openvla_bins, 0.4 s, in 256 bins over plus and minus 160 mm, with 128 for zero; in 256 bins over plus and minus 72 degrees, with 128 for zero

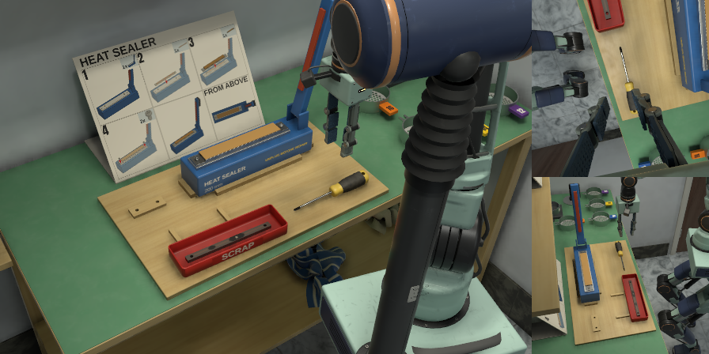R 153 -77 1386, -2 75 66, -55 -56 62, 41. Camera 1806, 2 -75 -66

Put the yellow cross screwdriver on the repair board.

done
